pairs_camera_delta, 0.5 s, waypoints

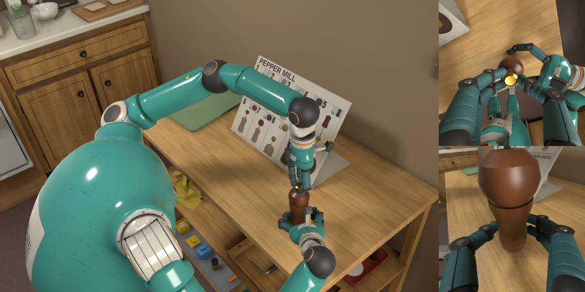R 223 194 1155, -2 -30 95, 99 -11 -1, 42, tips 0 -30 145, 12 28 146, -12 32 146. L 214 105 1086, 9 78 62, 16 61 -78, 16, tips 0 17 145, 12 -17 146, -12 -16 146. Base. Camera 960, -8 -77 -64

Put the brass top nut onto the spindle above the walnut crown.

R: position x=+0 y=+3 z=+3 rotation rx=-0.4 ry=-0.2 rz=+0.3 grip=-15 thumb thumb_x=+0 thumb_y=+15 thumb_z=-4 index index_x=+0 index_y=-10 index_z=-2 middle middle_x=+0 middle_y=-15 middle_z=-3 | L: position x=-1 y=+0 z=+1 rotation rx=+4.4 ry=+42.3 rz=+33.8 grip=-15 thumb thumb_x=+0 thumb_y=-13 thumb_z=-5 index index_x=+0 index_y=+10 index_z=-3 middle middle_x=+0 middle_y=+11 middle_z=-4
